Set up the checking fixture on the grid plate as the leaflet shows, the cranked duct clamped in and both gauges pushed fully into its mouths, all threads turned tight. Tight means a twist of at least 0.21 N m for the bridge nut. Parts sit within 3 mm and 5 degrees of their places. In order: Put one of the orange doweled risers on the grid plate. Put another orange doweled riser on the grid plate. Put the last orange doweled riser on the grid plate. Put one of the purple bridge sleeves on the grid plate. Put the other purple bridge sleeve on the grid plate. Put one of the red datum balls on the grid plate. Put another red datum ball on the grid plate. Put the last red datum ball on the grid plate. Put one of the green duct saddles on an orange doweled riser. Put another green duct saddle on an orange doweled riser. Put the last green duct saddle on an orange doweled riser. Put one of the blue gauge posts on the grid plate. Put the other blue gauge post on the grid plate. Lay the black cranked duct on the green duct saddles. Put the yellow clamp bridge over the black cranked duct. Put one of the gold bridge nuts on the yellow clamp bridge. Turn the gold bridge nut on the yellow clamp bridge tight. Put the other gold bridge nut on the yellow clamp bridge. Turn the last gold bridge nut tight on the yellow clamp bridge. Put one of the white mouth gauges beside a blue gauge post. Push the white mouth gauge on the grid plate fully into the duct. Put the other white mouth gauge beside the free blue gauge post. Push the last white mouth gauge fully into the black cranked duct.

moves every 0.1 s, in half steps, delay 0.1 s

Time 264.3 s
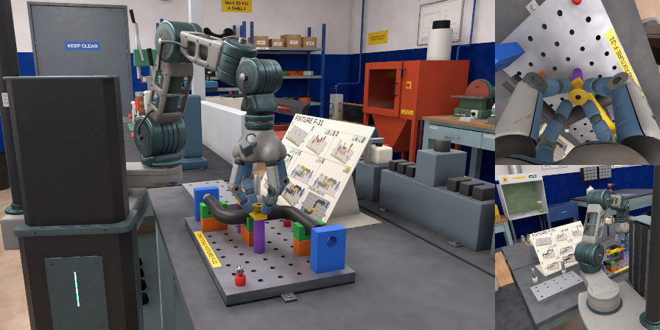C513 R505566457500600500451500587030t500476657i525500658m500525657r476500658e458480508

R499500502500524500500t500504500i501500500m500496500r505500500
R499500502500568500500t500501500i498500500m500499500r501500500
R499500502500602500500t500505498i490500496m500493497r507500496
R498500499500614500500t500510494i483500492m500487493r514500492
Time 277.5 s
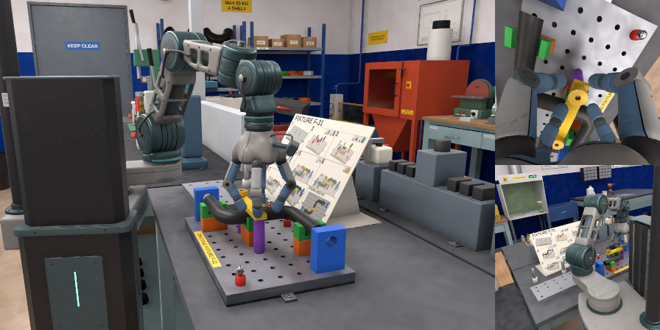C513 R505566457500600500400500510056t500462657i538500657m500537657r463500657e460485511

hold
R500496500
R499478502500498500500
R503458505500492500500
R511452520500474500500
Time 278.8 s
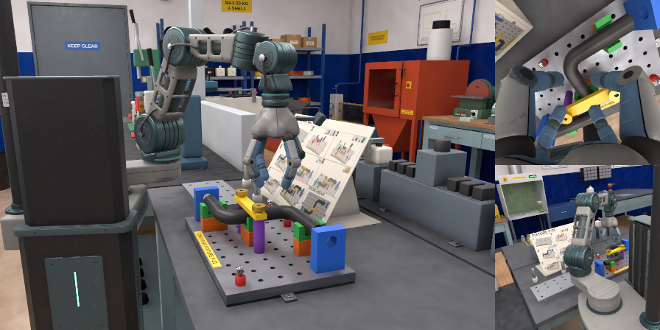C513 R515557475500600500417500444060t500460657i539500657m500540657r460500657e460482522

hold
hold
hold
B497500500
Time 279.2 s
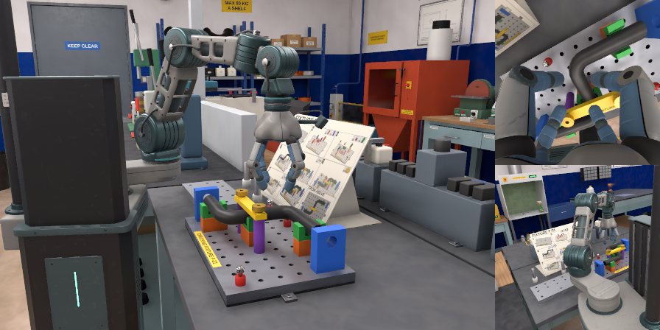C513 R515558477500600500420500439060t500460657i539500657m500540657r460500657e461482523

B490500501
B479500501
B468500502
B458500502
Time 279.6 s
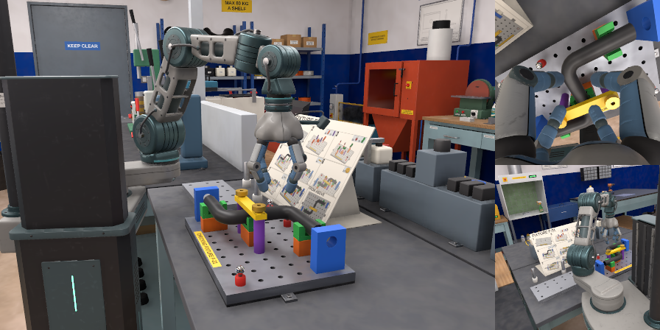C513 R516558471500600500420500439060t500460657i539500657m500540657r460500657e461482518

B450500503
B444500504
B439500504
B436500504
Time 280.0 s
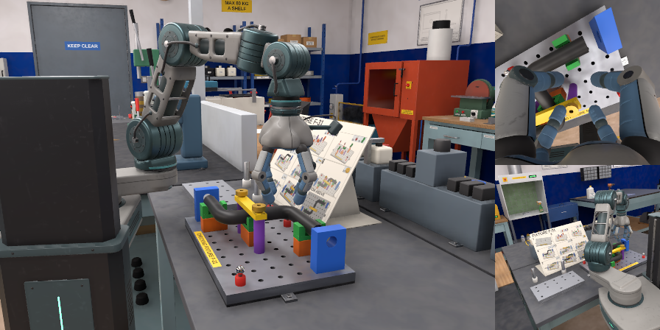C513 R518558449500600500421500439060t500460657i539500657m500540657r460500657e463482497

B435500504
B436500504
B439500503
B445500503
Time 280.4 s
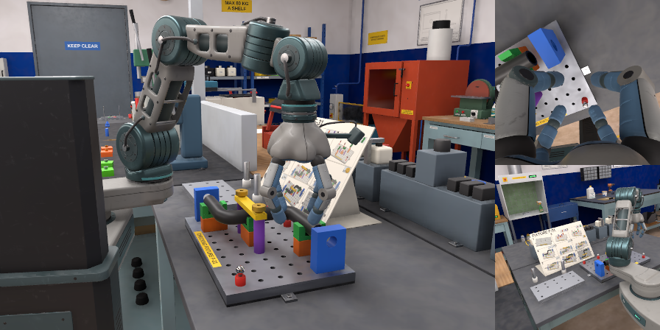C513 R522558421500600500422500438060t500460657i539500657m500540657r460500657e466482469

B452500503
B460500502
B469500502
B480500501
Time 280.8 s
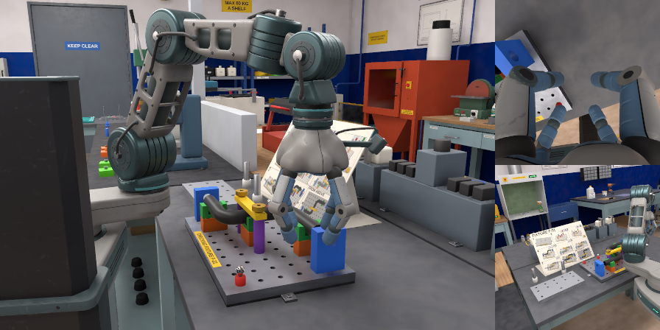C513 R524558402500600500422500437060t500460657i539500657m500540657r460500657e468482448

B491500500
hold
hold
hold
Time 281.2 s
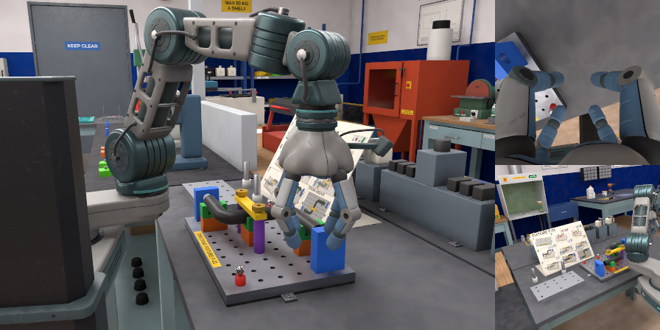C513 R525558399500600500422500437060t500460657i539500657m500540657r460500657e468482443

hold
hold
hold
R497488520502488501500t500504500i497500500m500495500r504500500
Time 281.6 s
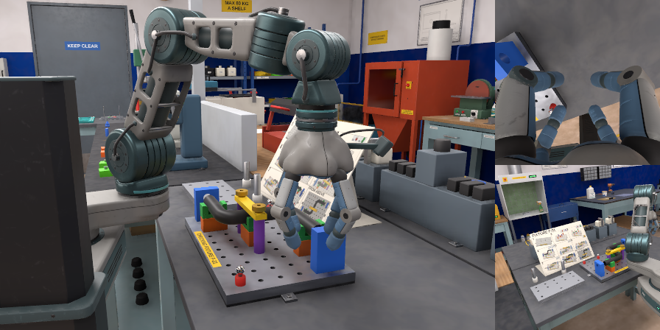C513 R524558399500600500422500437060t500460657i539500657m500540657r460500657e468482443

R495480545502472501500
R491484575504452501500i497500500
R491494594506438500500t500503500i497500500m500497500r504500500
R491502601508428501500i497500500
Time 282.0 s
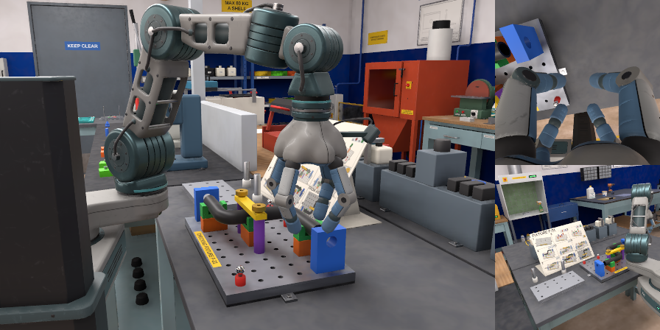C513 R523555410499600502440501420052t500464657i537500657m500535657r464500657e466480448

R489504600511424499500t500503499i495500499m500493498r506500498
R491504594511424499500t500501501i498500501m500499501r501500501
R492504586510424497500t500505499i493500498m500492497r508500498
R493504582510424495500t500498501i501500501m500501501r498500501
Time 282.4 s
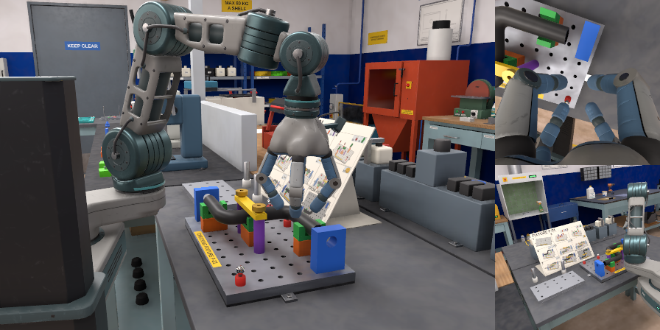C513 R521556430497600507491507401046t500467657i533500657m500531657r468500657e460478457

R493504578512424496500t500499501i501500501m500502501
R492504573512424496500t500498501
R493504571513424494500m500503501r498500501
R493504571513424492500
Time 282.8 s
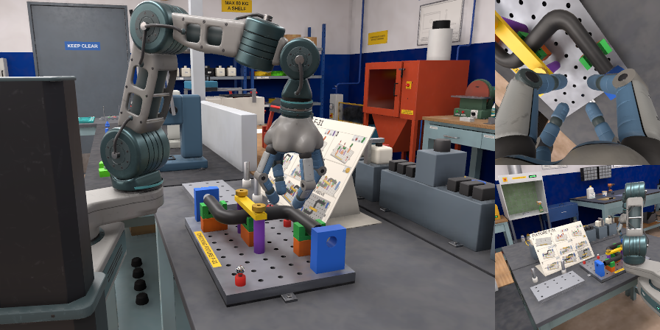C513 R520557447495599513546513412047t500466658i533500658m500532658r467500657e457477462

R493504570512424489500
R493504570512424489500
R493504570512426489500
R494504568515426488500
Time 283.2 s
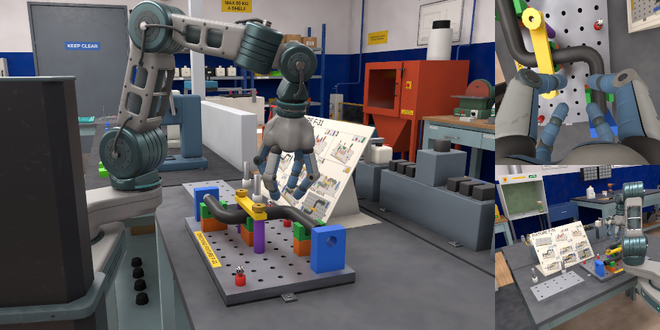C513 R518558462494598518586514451048t500466658i533500658m500533658r466500658e455476465

R495504566515426488500
R493504565513426486500
R493504565514426484500
R492504567514426484500
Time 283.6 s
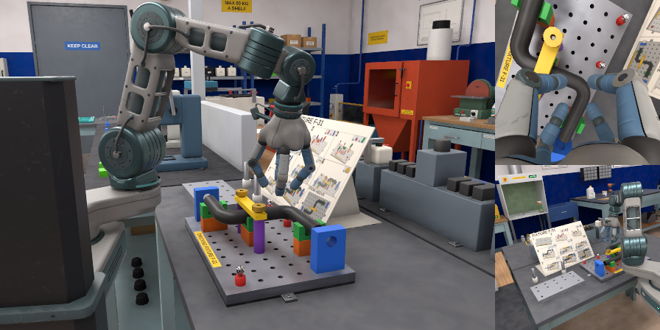C513 R517558476492597523600507505048t500466658i533500658m500533658r467500658e455476468

R495504566514426484500
R495504566515426482500
R494502568517426480500
R492502567517428480500
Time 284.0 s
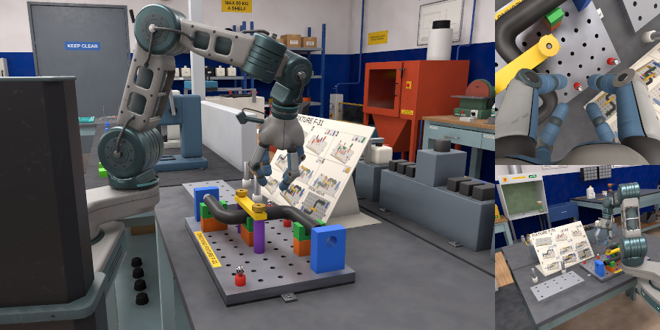C513 R515559491490595529582492556048t500466658i533500658m500533658r467500658e456477471

R494504568516428478500
R493504570517428476500
R493504571517428476500
R493504571517430476500
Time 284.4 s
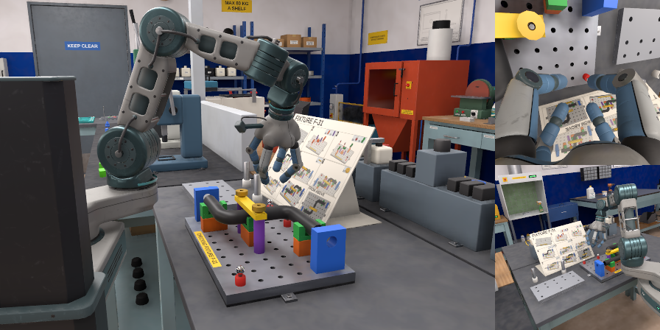C513 R513560505489593534540473588048t500466658i533500658m500533658r467500658e457478474

R494504574517430474500
R493504578518430472500
R492504580518430472500
R493504584518430472500
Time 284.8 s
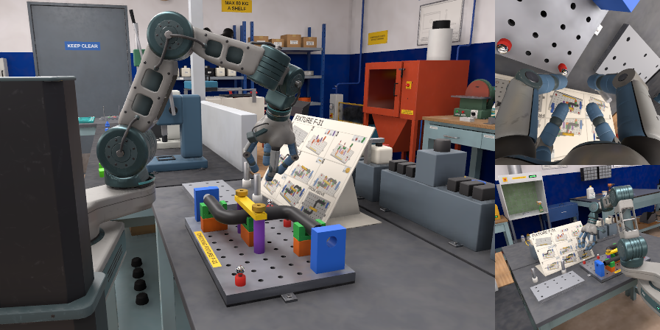C513 R512561522487591539486459590048t500466658i533500658m500533658r467500658e459479478

R491504588519432470500
R491504594519432468500
R490506598519434468500
R491510596518442472500
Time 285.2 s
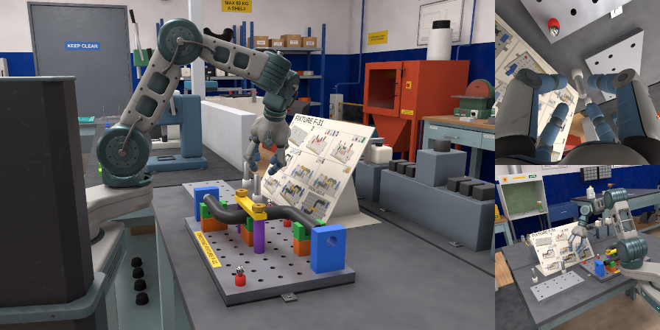C513 R510562541485589544436458564048t500466658i533500658m500533658r467500658e462482485

R493516584514454477500
R493522557510470484500
R496526530506482489500
R501516511
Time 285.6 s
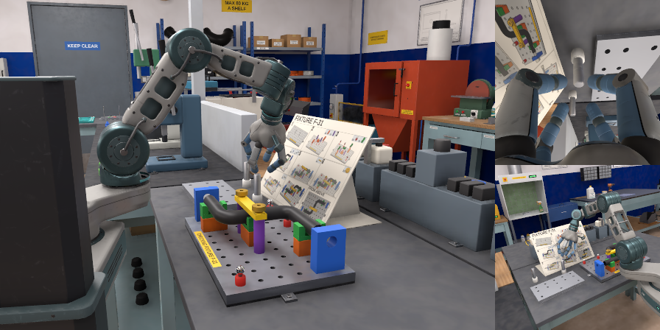C513 R508565556484587547415464538048t500466658i533500658m500533658r467500658e465486493

hold
hold
hold
R497518497502500501500
R493538496
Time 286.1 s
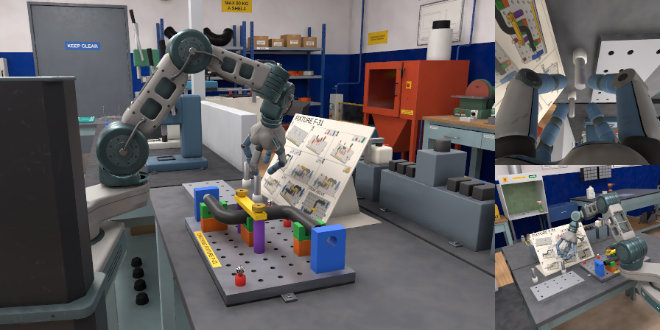C513 R508567557484587547414465536048t500466658i533500658m500533658r467500658e465487493

R492554497
R494558500
R496560499
R499558497
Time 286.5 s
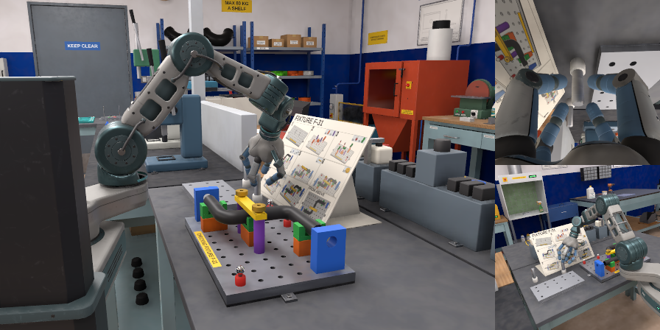C513 R507577557484586548414464535048t500466658i533500658m500533658r467500658e466488495

R501548498
R500536500
R500520500
hold
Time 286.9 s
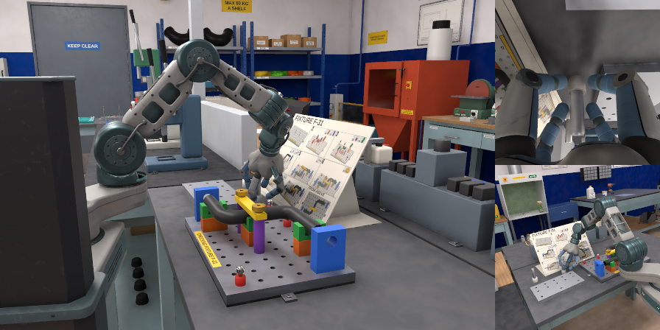C513 R507587556484586548414464535048t500466658i533500658m500533658r467500658e469492496

hold
Rt500505500i494500500m500494500r505500500
hold
Rt500505500r505500500
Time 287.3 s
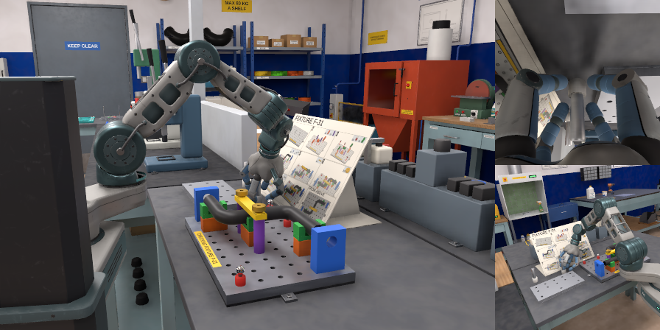C513 R507588556484586548414464535043t500468658i531500658m500531658r468500658e469492497

Rt500506500i494500500m500494500r505500500
Rt500505500i495500500r505500500
Rt500502499i497500499m500496499r503500499
Rt500503498i493500496m500491496r508500496
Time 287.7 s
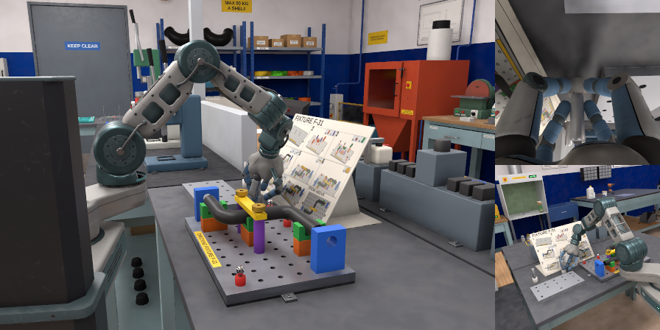C513 R507588556484586548414464535032t500475658i525500658m500526658r473500658e469492497

Rt500507496i488500494m500485493r514500493
Rt500509496i486500493m500483492r517500492
Rm500484492r517500492
Rt500503498
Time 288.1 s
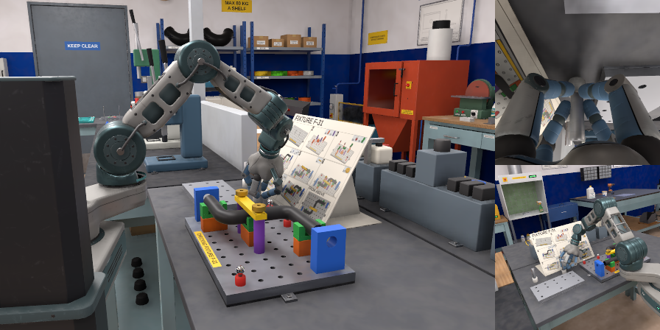C513 R507588556484586548414464536022t500482654i513500652m500523657r474500657e469492497

Ri498500499
hold
hold
R500476500499506502500
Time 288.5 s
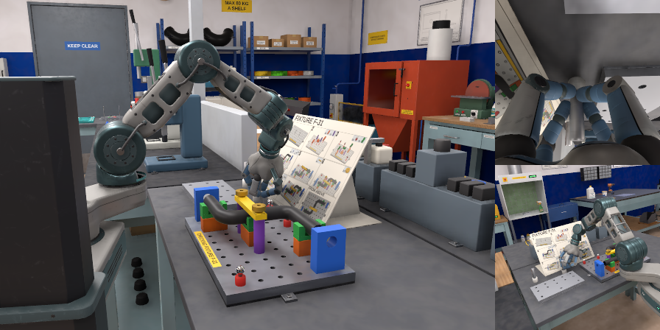C513 R507588556484586548414464536019t500484652i510500650m500523656r474500657e469492497

R504450495498516506500
R513428479498530512500
R526424460497546520500
R541432442495558526500
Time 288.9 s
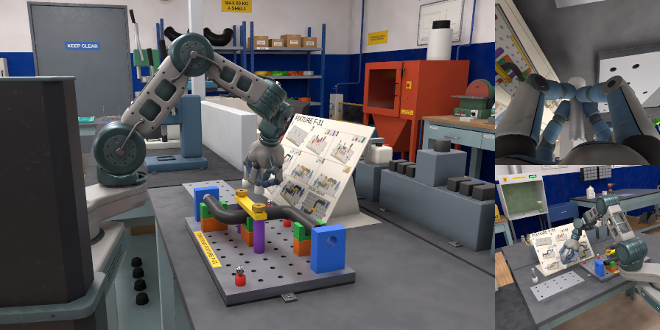C513 R509577554486586549423460549019t500484652i510500650m500523656r474500657e466488494

R548444432496566530500
R550458428498570531500
R550468428500570532500
R547474431501570534500
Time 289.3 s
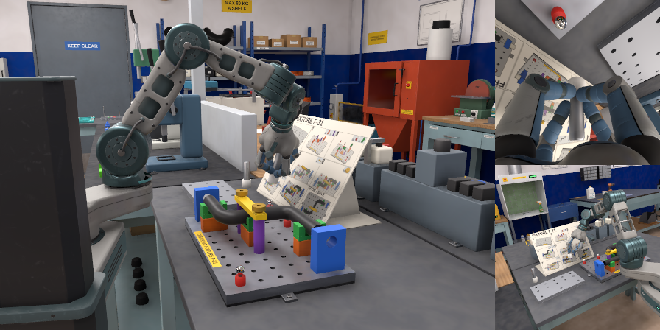C513 R519566540493585552464449578019t500484652i510500650m500523656r474500657e466484485

R546478433503570535500
R545480435503568535500
R543480436503568535500
R541480440505568535500
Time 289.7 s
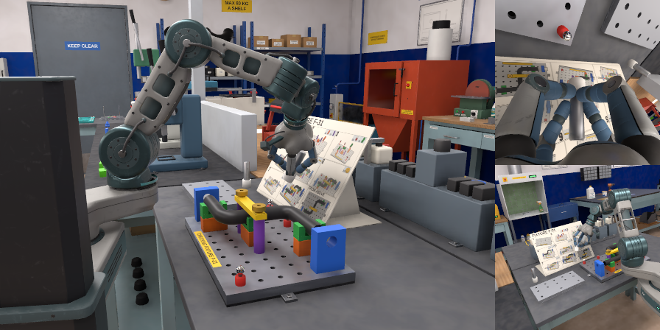C513 R529562526499583555520446582019t500484652i510500650m500523656r474500657e469484476

R541480440507568536500
R541480440509568537500
R541480440511568537500
R541482440512566538500
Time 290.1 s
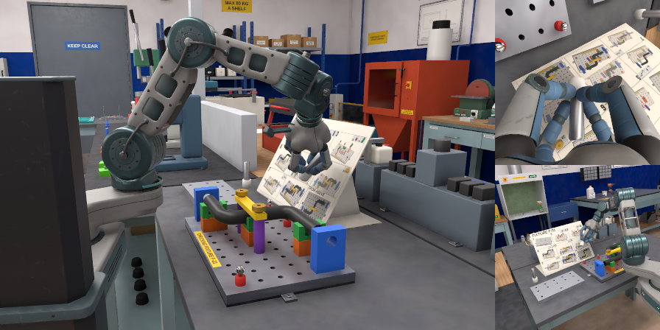C513 R538557513505581558569455557019t500484652i510500650m500523656r474500657e472484468

R541484440512566538500
R541488440512566538500
R542490438514566539500
R543494436516564539500
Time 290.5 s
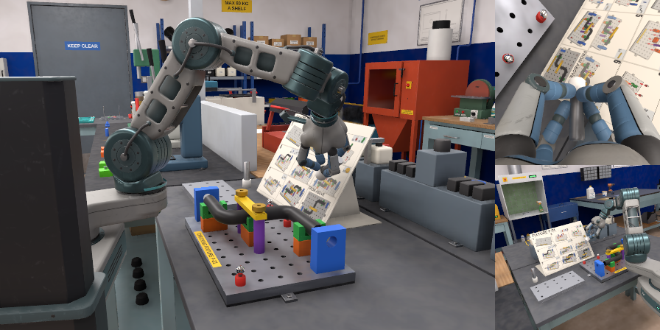C513 R547554501512579561596476513019t500484652i510500650m500523656r474500657e477485459

R546502433518564540500
R546510433520562541500
R545520435520560541500
R541534440519556538500
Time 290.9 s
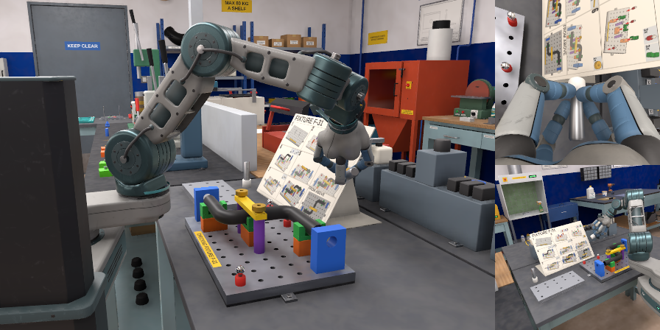C513 R557555487518575564594506467019t500484652i510500650m500523656r474500657e483488449

R537546447518552536500
R527556457516548533500
R522564465518544529500
R514570477514538526500
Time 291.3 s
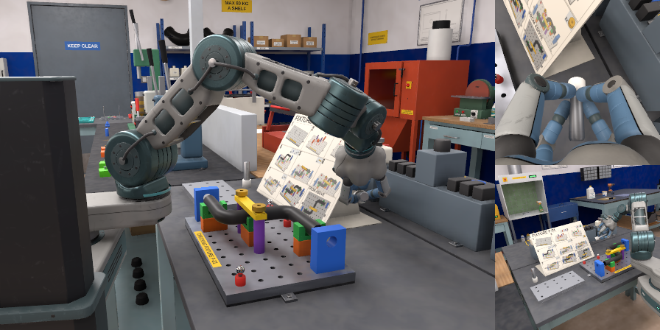C513 R564566476522572566571535438019t500484652i510500650m500523656r474500657e490494440

R509570486513532523500
R504558495509524516500
R499542496507516511500
R498520499
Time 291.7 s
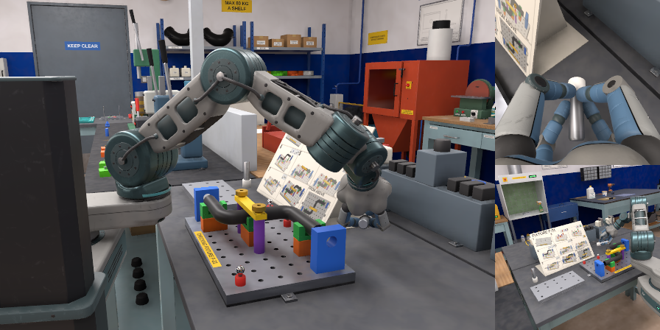C513 R566579474526569567550550429019t500484652i510500650m500523656r474500657e493500436

R501506498499502502500
hold
hold
hold
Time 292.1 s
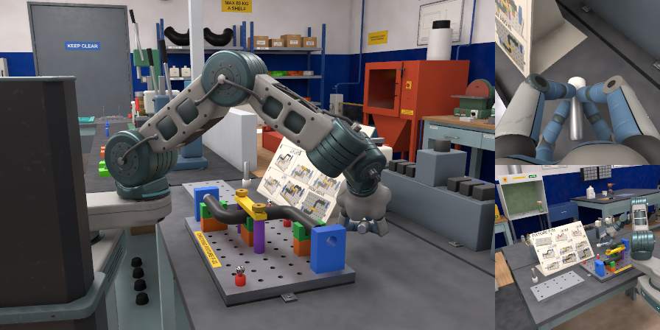C513 R566581474526570567548551429019t500484652i510500650m500523656r474500657e494501436

hold
R498514499
R498528499
R498538499
R499536497
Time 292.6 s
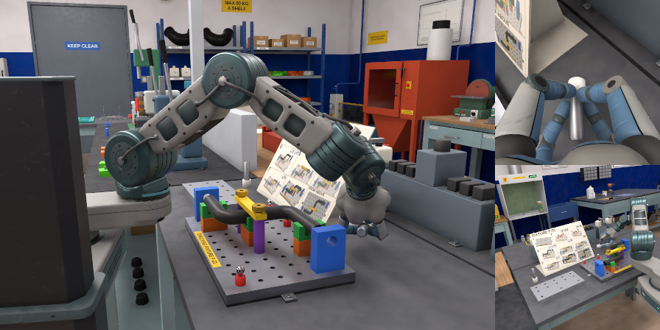C513 R566584474526570567548551429019t500484652i510500650m500523656r474500657e495502436

R497532495
R496526492
R496516492
hold
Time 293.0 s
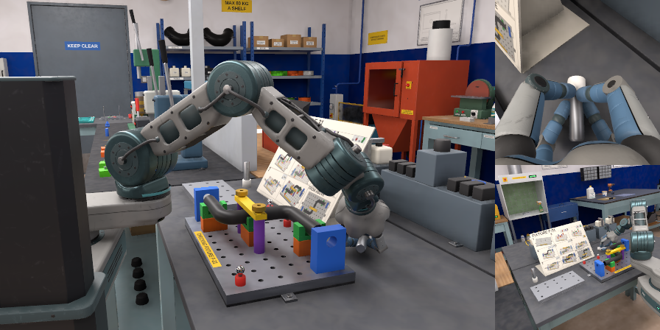C513 R566590473526569567548551429019t500484652i510500650m500522656r474500657e497505435

Rt500496502i505500502m500491496r512500495
Rt500490504i514500506m500501500r502500499
R500502500t500486505i520500507m500508501r496500500
Rm500508502r495500501
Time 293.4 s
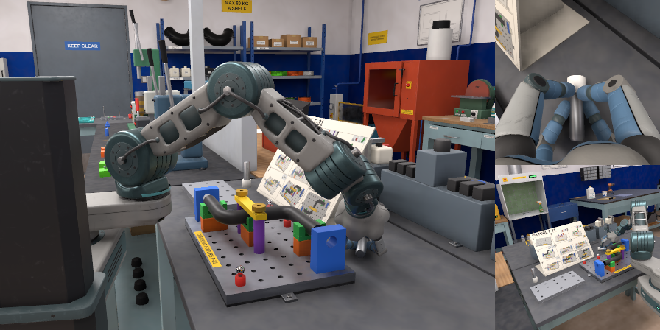C513 R565591472526569567548551429024t500480654i514500652m500523656r474500657e497506434

Rm500508502r495500501
Ri505500501m500504501
Rt500499500
Rm500503500r497500500
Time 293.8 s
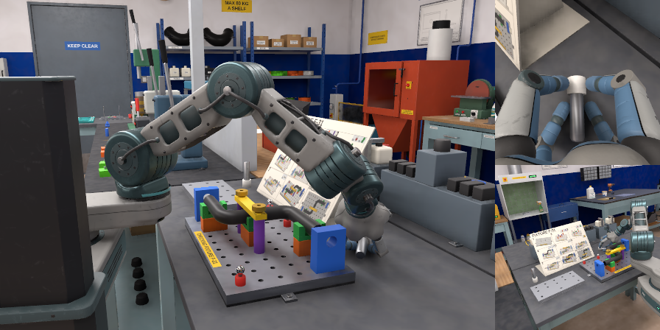C513 R565591472526570567548551429041t500470657i530500657m500530657r470500657e497506435

Rm500503500
hold
Rm500503501r497500501
R501498503492500504500t500490500i510500500m500514501r486500501
R503492505476500509500m500516501r484500501
R501492509463500515500t500492500i508500500m500517500r484500500
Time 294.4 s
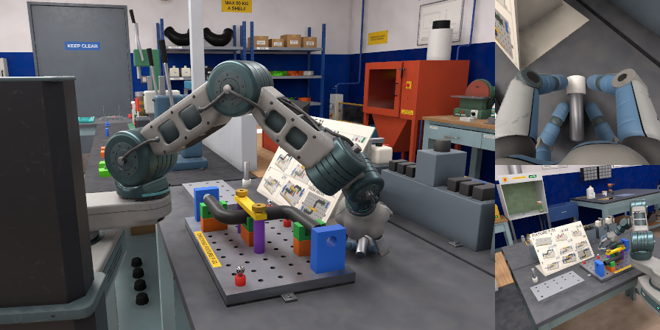C513 R566591472525573564547549427050t500465657i535500657m500534657r466500657e496505435

R502496511459498516500m500513500r487500500
R503502510457498515500
R503504510457500515500r496500501
R502506511459500516500m500501501r499500501
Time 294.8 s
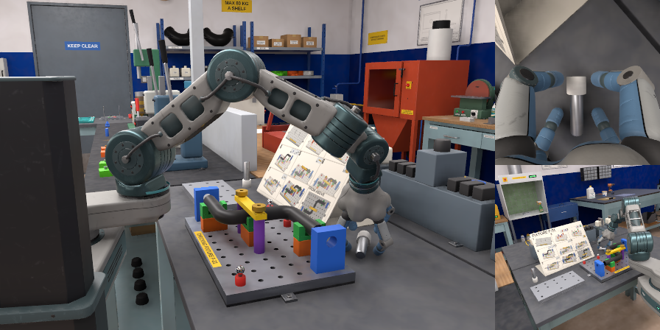C513 R566591473515590540544530415069t500460657i540500657m500548657r452500657e495500448

R503506510459500516500m500494501r505500501
R502508507456498517500m500492500r507500500
R501510509456498517500r507500500
R501508509466500512500t500512500i488500500m500491500r510500500
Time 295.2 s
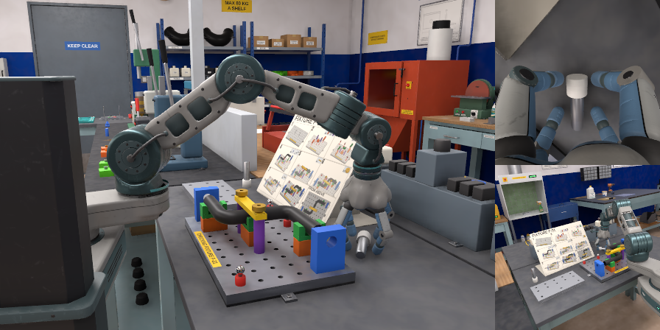C513 R566593474504599512542509410065t500460657i540500657m500543658r456500658e496501462

R500504506484500505500m500488500r513500500
Rt500512500i488500500m500488500r513500500
R501500498t500500499i501500500m500488500r513500500
Rt500502499i498500499m500491500
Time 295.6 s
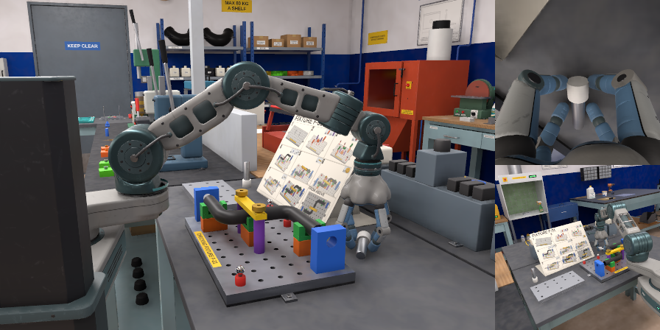C513 R566593475500600501542501409044t500469658i533500659m500532658r469500658e498505469

Rt500509497i486500495m500492497r508500496
Rt500517494i475500490m500485492r515500491
Rt500521491i469500485m500478487r522500486
Ri470500486r520500489
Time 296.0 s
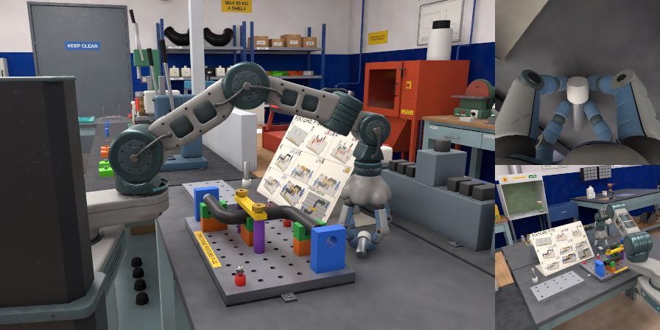C513 R566594475500600501542501409037t500470658i532500658m500526656r476500656e498505469

Rm500481490
Rr518500491
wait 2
R498472499499498496500
R496444501502498488500
R485420508503496480500
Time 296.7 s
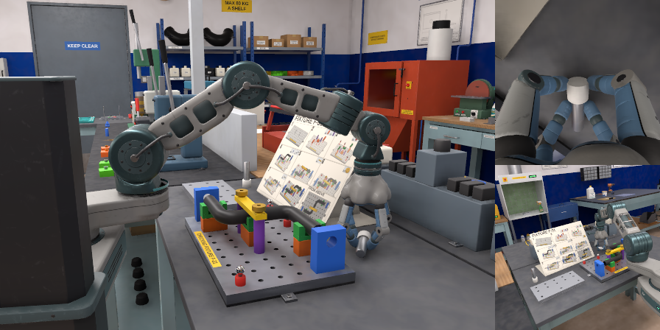C513 R566592474501600501542500409036t500470657i531500658m500525656r476500655e497503469

R472412514502492475500i471499486r517499492
R459418520501490477500i470499486r517499492
R447430524500490481500i470499486r517499492
R434444533498488487500i470499485m501481490r517499491
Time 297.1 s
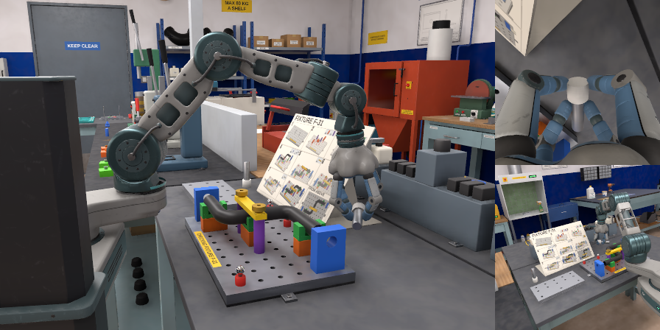C513 R561575477517598503546495412036t500470657i531500658m500525656r476500655e481488471

R422454543498488493500i470498485m501481490r517498491
R409464549496486501500i470498485m501481490r517498491
R402476553494484504500i470498486m501482491r517498492
R397486556493482508500i470498485m501482491r517498492
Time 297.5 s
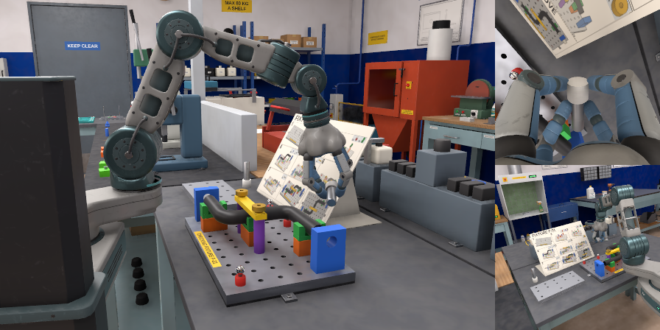C513 R546565485524597504554490416036t500470657i531500658m500525656r476500655e462479476

R394492557492480512500i470498485m501482490r517498492
R396496558491480514500i470498485m501482491r517498492
R396498558492480516500i470498485m501482491r517498492
R396500558493482515500i470498485m501482491r516498492
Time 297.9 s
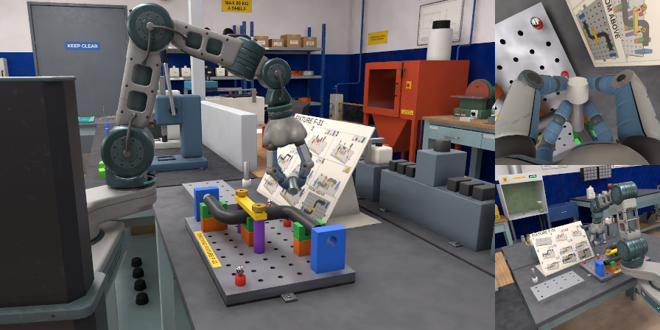C513 R523563497518598502565490425036t500470657i531500658m500525655r476500655e446475481

R396500558493480515500i470498485m501482491r516498492
R396498558496480513500i470498485m501482491r516497492
R396498558496480511500i470497485m502482491r516497492
R396498558497482509500i470497485m502482491r516497493
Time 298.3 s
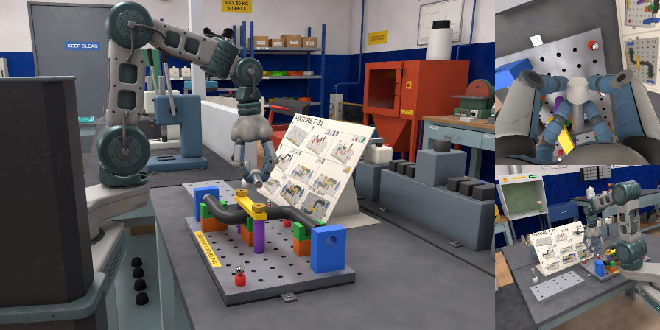C513 R501563509508600499576493436036t500470657i531500658m500525656r476500655e433473484

R396498558495482509500i470497485m502482491r516497493
R398498558497484508500i470497485m502482491r516497493
R402500560498486506500i470497484m502482491r516497492
R413508557499488504500i470497484m502482491r516497492
